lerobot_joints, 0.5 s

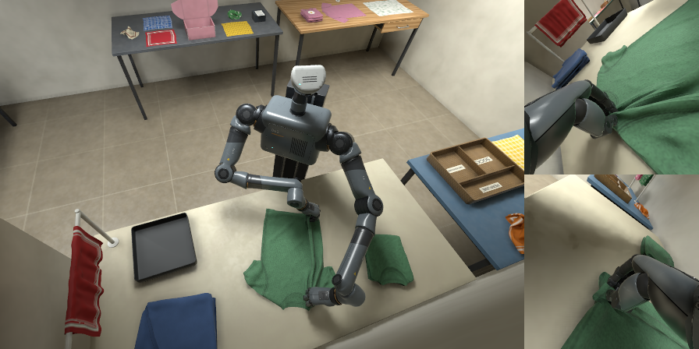R joints 47 16 -85 112 51 -57 -7, 248 196 34, -1 -2 -100, -33 94 -2, 0, tips 18 46 119, 25 61 125, 6 60 125, -13 54 121. L joints 40 50 -35 63 98 -69 -70, 625 319 33, 0 -2 -100, -31 95 -2, 0, tips 18 -46 119, 25 -61 125, 6 -59 125, -13 -54 121. Torso joints 689. Base. Camera 938 153 1252, -56 -19 -81, -36 93 4
{"right_j1.pos": 46.5, "right_j2.pos": 16.0, "right_j3.pos": -84.8, "right_j4.pos": 112.1, "right_j5.pos": 50.5, "right_j6.pos": -57.1, "right_j7.pos": -6.9, "right_grip.pos": 0, "right_thumb_x.pos": 18.1, "right_thumb_y.pos": 45.9, "right_thumb_z.pos": 119.5, "right_index_x.pos": 24.8, "right_index_y.pos": 61.0, "right_index_z.pos": 124.8, "right_middle_x.pos": 5.6, "right_middle_y.pos": 59.7, "right_middle_z.pos": 124.8, "right_ring_x.pos": -13.2, "right_ring_y.pos": 54.1, "right_ring_z.pos": 121.0, "left_j1.pos": 39.9, "left_j2.pos": 49.7, "left_j3.pos": -35.2, "left_j4.pos": 63.0, "left_j5.pos": 97.8, "left_j6.pos": -68.9, "left_j7.pos": -70.5, "left_grip.pos": 0, "left_thumb_x.pos": 18.5, "left_thumb_y.pos": -45.9, "left_thumb_z.pos": 119.1, "left_index_x.pos": 24.8, "left_index_y.pos": -61.1, "left_index_z.pos": 124.7, "left_middle_x.pos": 5.6, "left_middle_y.pos": -59.3, "left_middle_z.pos": 124.6, "left_ring_x.pos": -13.2, "left_ring_y.pos": -54.4, "left_ring_z.pos": 121.1, "t1.pos": 688.7, "forward.pos": 0.0, "left.pos": 0.0, "turn_left.pos": 0.0}

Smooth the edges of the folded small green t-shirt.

{"right_j1.pos": 50.3, "right_j2.pos": 21.9, "right_j3.pos": -80.0, "right_j4.pos": 121.9, "right_j5.pos": 55.4, "right_j6.pos": -64.4, "right_j7.pos": -4.7, "right_grip.pos": 0, "right_thumb_x.pos": 22.1, "right_thumb_y.pos": 72.9, "right_thumb_z.pos": 104.5, "right_index_x.pos": 22.8, "right_index_y.pos": 36.1, "right_index_z.pos": 113.8, "right_middle_x.pos": 5.6, "right_middle_y.pos": 47.5, "right_middle_z.pos": 119.2, "right_ring_x.pos": -13.3, "right_ring_y.pos": 53.9, "right_ring_z.pos": 120.9, "left_j1.pos": 40.9, "left_j2.pos": 50.8, "left_j3.pos": -32.3, "left_j4.pos": 68.9, "left_j5.pos": 99.6, "left_j6.pos": -69.9, "left_j7.pos": -65.1, "left_grip.pos": 0, "left_thumb_x.pos": 22.4, "left_thumb_y.pos": -71.8, "left_thumb_z.pos": 105.0, "left_index_x.pos": 22.8, "left_index_y.pos": -36.4, "left_index_z.pos": 113.9, "left_middle_x.pos": 5.6, "left_middle_y.pos": -46.3, "left_middle_z.pos": 118.6, "left_ring_x.pos": -13.2, "left_ring_y.pos": -53.7, "left_ring_z.pos": 121.2, "t1.pos": 689.1, "forward.pos": 0.0, "left.pos": 0.0, "turn_left.pos": 0.0}
